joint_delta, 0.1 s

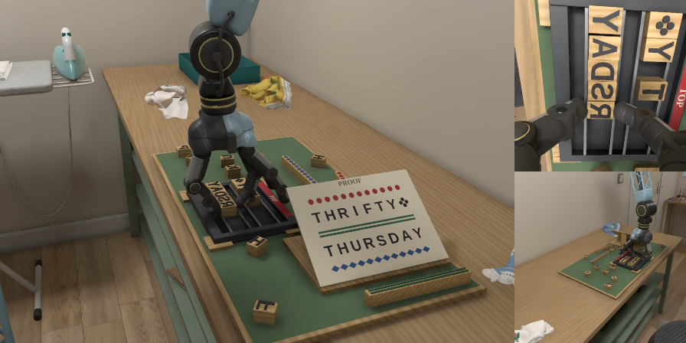R joints -22 75 7 125 16 -25 -12, 400 196 50, 5 3 -100, 93 35 6, 27, tips 0 -26 176, 30 104 172, 0 24 178, -30 102 172. Torso joints 843. Camera 452 -630 484, 0 91 -41, 100 0 1

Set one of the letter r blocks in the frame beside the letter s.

R500500500500500500500501t500499500i500500500m500501500r500500500
